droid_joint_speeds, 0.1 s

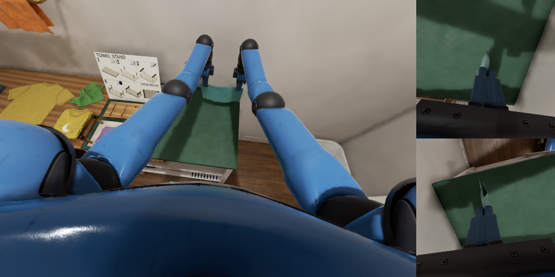R joints -12 64 32 0 -96 -76, 727 -81 190, 0 0 -100, -100 4 0, 2. L joints -9 65 30 0 -95 -83, 734 115 188, -1 0 -100, 100 -4 -1, 2. Torso joints 683. Base. Head 8 64. Camera 92 9 788, 43 6 -90, 14 -99 0

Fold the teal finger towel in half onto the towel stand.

[0.00, 0.01, -0.04, 0.00, 0.04, 0.00, 1.00, 0.00, 0.04, -0.09, 0.00, 0.06, 0.00, 1.00, 0.092, 0.000, 0.000, 0.00, 0.00, 0.00]
